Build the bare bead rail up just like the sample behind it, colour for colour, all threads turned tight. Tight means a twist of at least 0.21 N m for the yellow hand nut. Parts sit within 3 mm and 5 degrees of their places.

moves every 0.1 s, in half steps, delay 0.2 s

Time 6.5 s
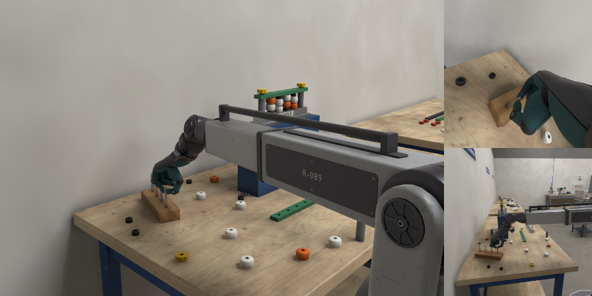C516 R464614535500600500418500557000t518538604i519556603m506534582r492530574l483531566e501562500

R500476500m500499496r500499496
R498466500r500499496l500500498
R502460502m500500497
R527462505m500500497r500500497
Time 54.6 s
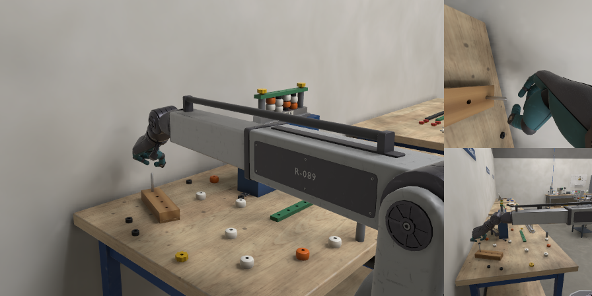C516 R450603567524582552409500542004t517531604i518565605m506536587r491532578l482532570e479558511

R497534496
R498536498t500501500i500498500
R500534500t500505499i500495499
R500524500
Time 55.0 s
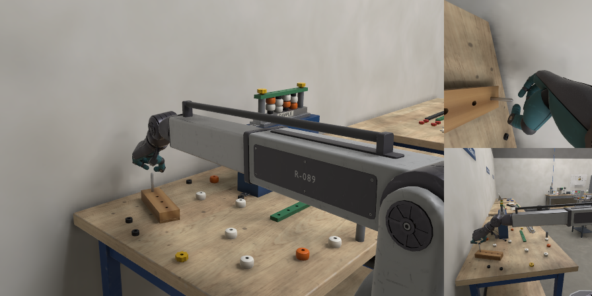C516 R450608566524582552409500542004t517531604i518565605m506536587r491532578l482532570e479562510

R500512500t500504500i501495499
Ri501495499
hold
Rt500502500i500496499
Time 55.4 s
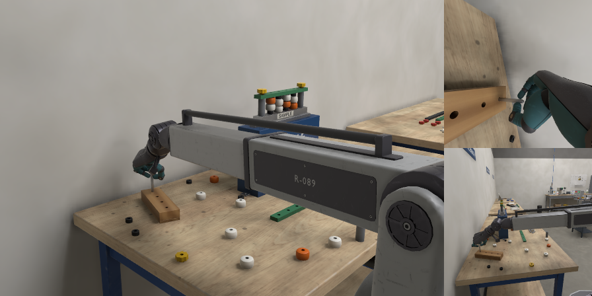C516 R450613566524582552409500542000t517536604i519560604m506536587r491532578l482532570e479567510

Rt500499499i500499499
Rt500501498i500498498m500499498r500499497l501500498
Rt501501498m500498496r500499496l501499496
Rt501503499i501497499m500498496
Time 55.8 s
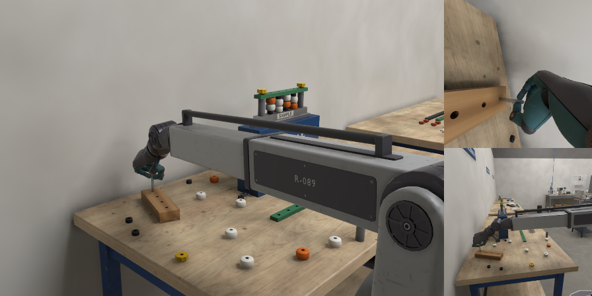C516 R450613566524582552409500542000t517537604i519557604m506536587r491532578l482532570e479567510

Rm500498496r500499496l501499496
Rm500498496r500499496l501500497
Rt500502499i500498499m500499497r500499497l501500498
Rt500500499i500499499m500500501r500500501l500500501
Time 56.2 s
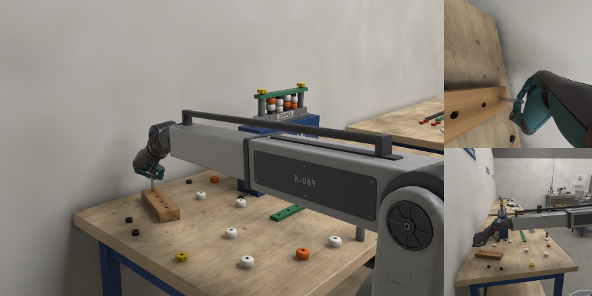C516 R450613566524582552409500542000t518537604i520556603m506534583r491531575l482531566e479567510

Rt500499500i500501500m500501503
Rt500498500i500501500r500501502l500500502
Ri500501500
Rt500498500i500501500
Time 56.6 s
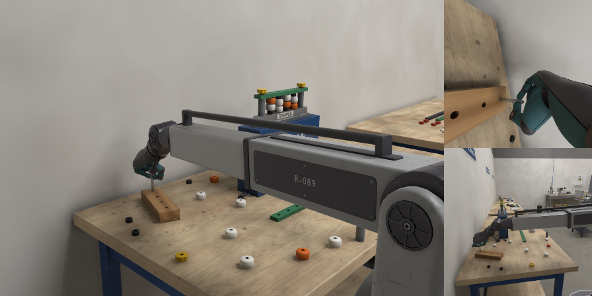C516 R450613566524582552409500542000t518537604i520557603m506534582r492530574l482531565e479567510

Rt500497500i499503501
Rt500497500i499505501m500501501r500500501l500501502
Rm500501502r500500502
Rt499500500m500501503l500501502
Rt500501500m500501502r500500502l500501502
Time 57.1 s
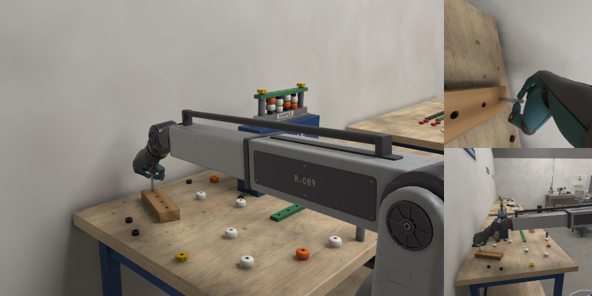C516 R450613566524582552409500542000t518533604i519559604m506534583r492531575l482531566e479567510

Rm500501502l500501502
Rl500500503
hold
hold
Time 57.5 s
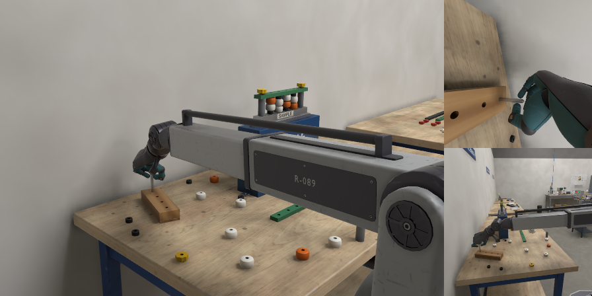C516 R450613566524582552409500542001t517533604i519562604m506536586r492531577l482532568e479567510

R500500502
R501500504t500502500i500499500
Rt500505500i500496499
hold
